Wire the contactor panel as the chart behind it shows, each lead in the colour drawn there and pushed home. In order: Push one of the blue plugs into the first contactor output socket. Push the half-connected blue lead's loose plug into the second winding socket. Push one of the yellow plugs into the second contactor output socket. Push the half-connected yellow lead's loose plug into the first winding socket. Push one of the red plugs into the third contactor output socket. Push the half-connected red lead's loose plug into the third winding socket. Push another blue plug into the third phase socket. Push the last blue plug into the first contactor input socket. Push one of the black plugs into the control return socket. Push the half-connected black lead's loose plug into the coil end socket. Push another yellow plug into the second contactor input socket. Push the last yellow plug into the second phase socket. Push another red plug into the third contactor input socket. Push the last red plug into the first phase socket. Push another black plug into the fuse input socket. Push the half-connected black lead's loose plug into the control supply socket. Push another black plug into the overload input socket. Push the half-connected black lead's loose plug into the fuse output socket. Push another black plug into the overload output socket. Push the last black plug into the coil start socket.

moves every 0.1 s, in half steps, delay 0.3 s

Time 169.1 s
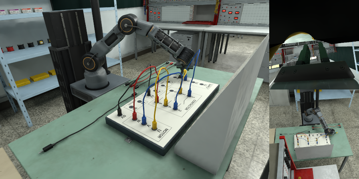C528 R576599505523561575404501529028e492527484

R509522529
R503528512
R500524502
R500516500
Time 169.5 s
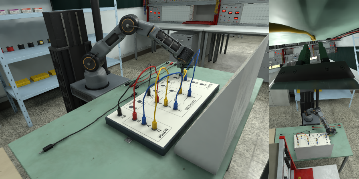C528 R579601513524561575405501530028e493529487

hold
hold
R500500500500500500472
hold
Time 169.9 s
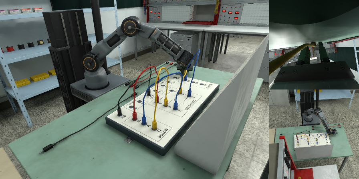C528 R579606515524561575405501530028e495531488

hold
hold
hold
hold
hold
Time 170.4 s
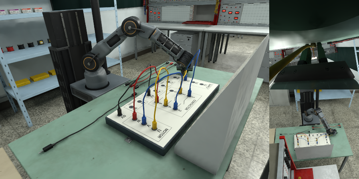C528 R579606515524561575405501530016e495531488

hold
R500492500
R498482500
R498474496490500503500
R499470492481500506500
R501468486475498509500
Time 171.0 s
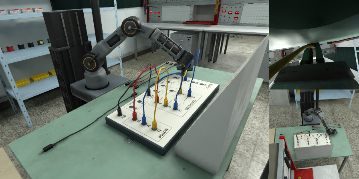C528 R579606515524561575405501530012e495531488

R500472476471498511500
R501476468467498511500
R500480462463496510500
R500482456463496510500
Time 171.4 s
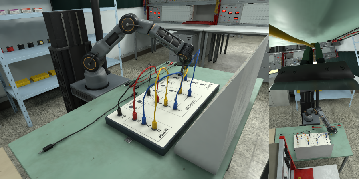C528 R579600513522569569405501530012e492527489

R499482452465496510500
R499484448465496510500
R498486444463498512500
R498488442463498510500
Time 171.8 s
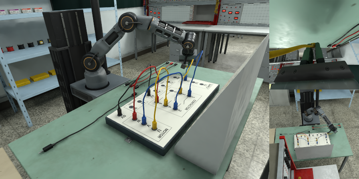C528 R579595504513588546404500527012e491526491

R500490440465496510500
R498490438465496510500
R498492438463496510500
R498492440463496510500
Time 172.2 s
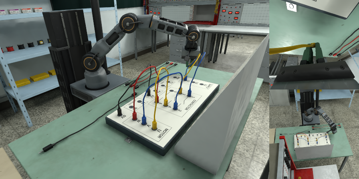C528 R579592494506597524403500525012e493527491

R498494442463496508500
R496494444463496508500
R495496446465496508500
R493498448465496508500
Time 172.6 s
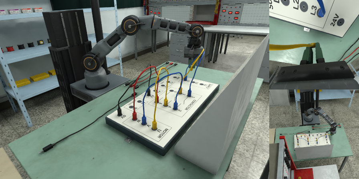C528 R578589479498600493402500522012e495530491

R491498453463496508500
R492500461465496508500
R493502467468496505500
R491502473474498505500
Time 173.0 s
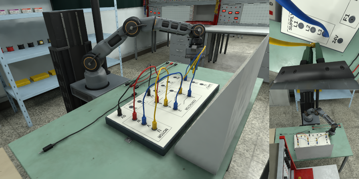C528 R577588466493594466402500519012e496532491

R492504483482498504500
R497504492490500503500
R498500498496500500500
R500500500
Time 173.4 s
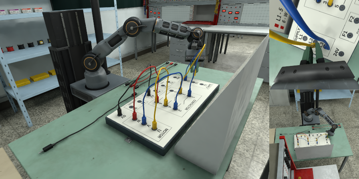C528 R575589458490582444401500517012e497532493

hold
hold
hold
hold
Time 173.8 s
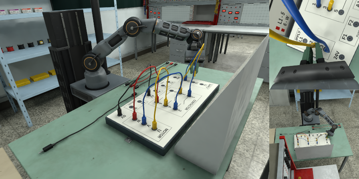C528 R575589457490580440401500516012e497532493

R500510500
R498520500
R498522500
R500518500
R500516500
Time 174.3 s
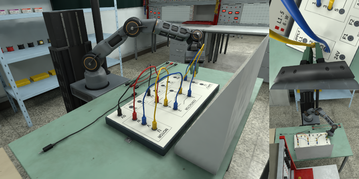C528 R575590458490580441401500516012e497532493

R500514498
hold
R500502500
hold
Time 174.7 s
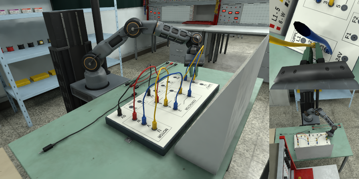C528 R575595457490580440401500516012e498533493

hold
R500516500
R500530500
R500536500
R500538500
R500538500
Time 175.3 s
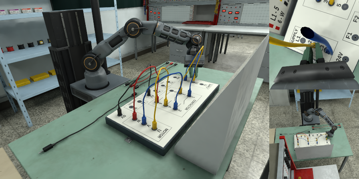C528 R575596457490580440401500516012e498534493

R500536500
R500520500
R500504500
R500498498
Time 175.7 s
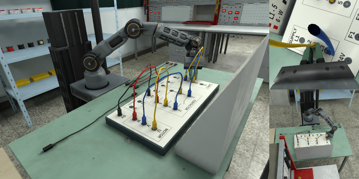C528 R575598457491578438401501516012e499535493

R500494498
R500494500
hold
hold
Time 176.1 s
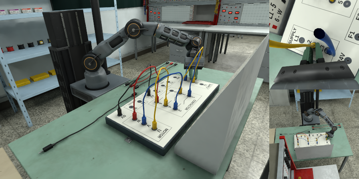C528 R575598457490579440401500516012e498534493

R500500500
hold
hold
hold
R500500500500500500510
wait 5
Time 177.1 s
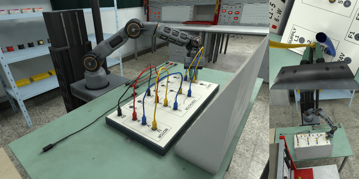C528 R575598457490580441401500517012e499534493

R500496502
R501488508
R502480516502498500500
R504474522506492499500
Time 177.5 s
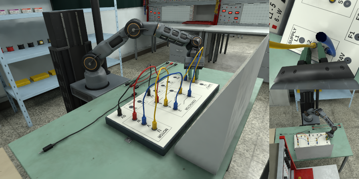C528 R575598457490580441401500517022e499534493

R505468528510486499500
R505468530514480499500
R503468530516476498500
R501470528518472500500
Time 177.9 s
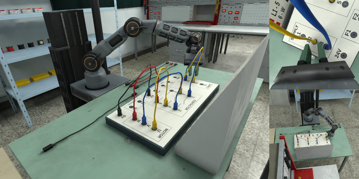C528 R576593461492582443401500512022e497533494

R497470528520470502500
R495468527520470502500
R490468523520470502500
R484470522521468504500
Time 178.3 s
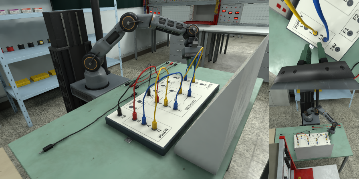C528 R576586468503588453400500493022e492526495

R480472520521468506500
R478474518519470508500
R474476517519470508500
R471478515519470510500
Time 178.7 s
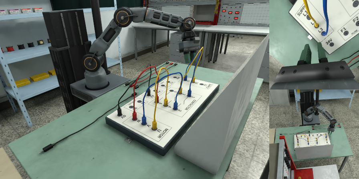C528 R573579473510595469405500469022e485519494

R467480513517468510500
R465484512517468512500
R463486510517470512500
R461492510516470515500
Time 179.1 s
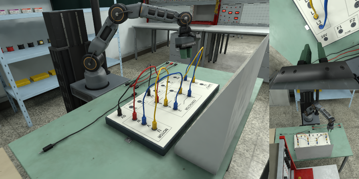C528 R568574477509598485415500447022e480515493

R459494510514468515500
R456496506514470515500
R456498504514470517500
R456502504512468519500
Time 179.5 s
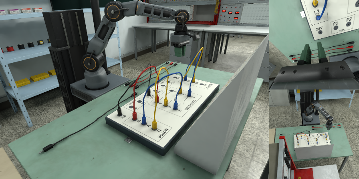C528 R559571479501600499430500428022e475512492

R454506505510468519500
R452508505510470517500
R452510503510470519500
R452514501508470519500
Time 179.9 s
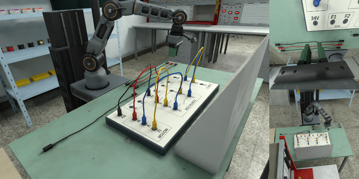C528 R551571480490599506447500415022e472510491

R452518501506468519500
R452520501504468520500
R452522501504470522500
R452522499502470522500
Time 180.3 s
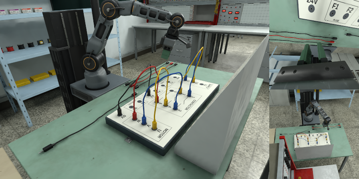C528 R540574481474596509468500405022e470509491

R453522497500468520500
R455524496500468520500
R456526498500470520500
R456528498498470520500
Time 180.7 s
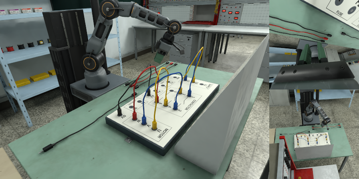C528 R528579481456590502495500400022e469509492

R457526496496468521500
R459526496496468521500
R461526494494470519500
R463526494492470519500
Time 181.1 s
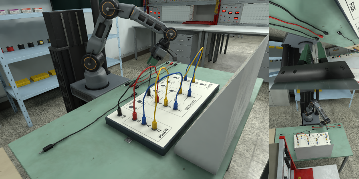C528 R518585480444582489519500402022e469508494

R465524495492468519500
R467524495492468519500
R471522495490470517500
R475520492489470515500
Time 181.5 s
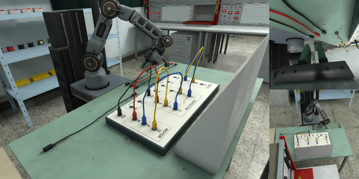C528 R509591479437572471542500409022e469508496

R477518494489470515500
R481516494487472515500
R487512495489478511500
R494506499494488505500
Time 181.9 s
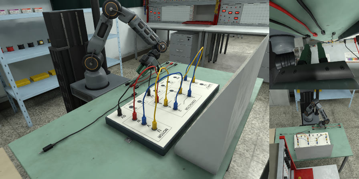C528 R504595478437562453560500420022e470509499

hold
R500500500
hold
R498500498500498500500
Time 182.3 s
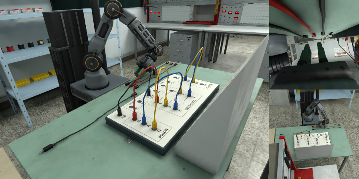C528 R501598477442553438573500431022e471510502

R496504496496492504500
R496508496494490505500
hold
R500500500500498500500
hold
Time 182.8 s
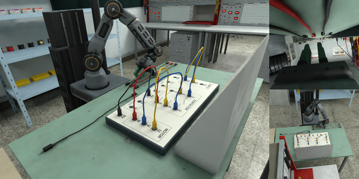C528 R500598476443551435575500434022e472510502

hold
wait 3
R489502487
R477506474
R466508461500498500500
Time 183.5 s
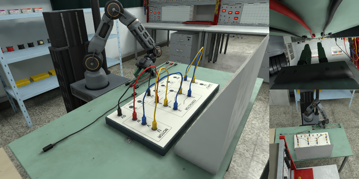C528 R500599476444550434576500435022e472510502

R464510457
R473518469
R486526485
R496526496
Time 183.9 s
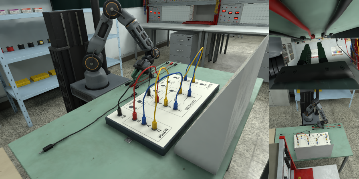C528 R496600471444550434577500436022e470509500

R498520498
R500510500
hold
R500502500500500500478
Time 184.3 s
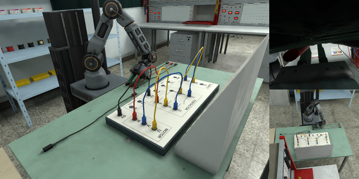C528 R492604467445550434577500436022e471509499

hold
hold
hold
hold
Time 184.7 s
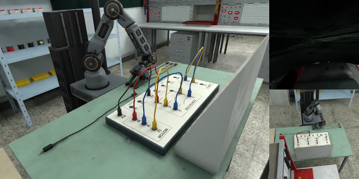C528 R492606467444550433577500436022e472510499

hold
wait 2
R500492500
R500484500502500500500
R500474500506504495500
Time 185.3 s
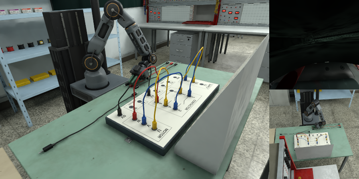C528 R492606467445550433577500436012e472510499

R502468500509512491500
R506470497513518489500
R510474497515522484500
R514476495516526482500
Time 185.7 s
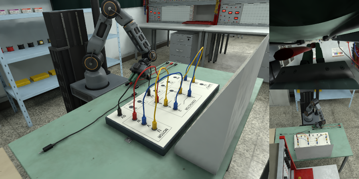C528 R492602467444553436575500434012e469508498

R517478492516526480500
R521482490514526478500
R523484488514528478500
R527486485514528478500
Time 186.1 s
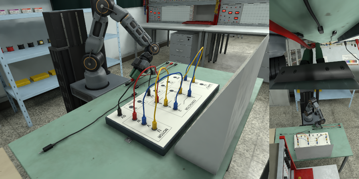C528 R494596466442567454562500422012e462505496

R529488485512526477500
R530490483510526477500
R532490481510526477500
R532492481508528475500
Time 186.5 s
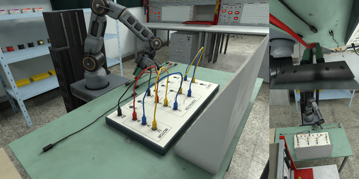C528 R500592463447580474545500411012e458504492

R534492480506528475500
R536492478506526475500
R536494478503526474500
R536494476501528474500
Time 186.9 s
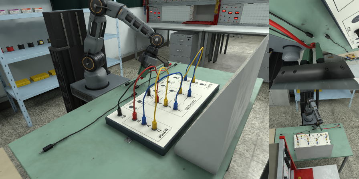C528 R507590459459590489525500403012e458504490

R538494476501526474500
R538496476501526474500
R536496476499528474500
R538498474497528474500
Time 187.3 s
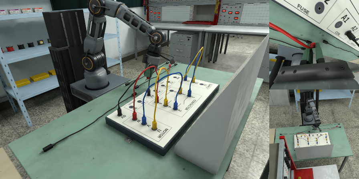C528 R515589454476597499504500400012e457504487

R538498476496526476500
R536498476494526477500
R534498476493526475500
R532498477491526475500
